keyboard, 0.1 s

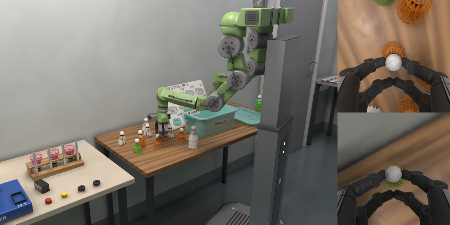R 363 725 2407, -8 88 47, 99 0 16, 19, tips 18 -17 146, 18 18 146, -18 6 142, -18 -7 142. L -50 717 1687, -7 100 -2, -31 0 95, 20, tips 19 17 146, 18 -19 146, -18 -7 142, -18 6 142. Base. Camera 791, 0 32 95, 100 1 0

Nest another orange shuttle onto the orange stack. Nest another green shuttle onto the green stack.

R> d2 r9 x15 ring 0 -1 0 L> a2 r10 w1 e1 x15
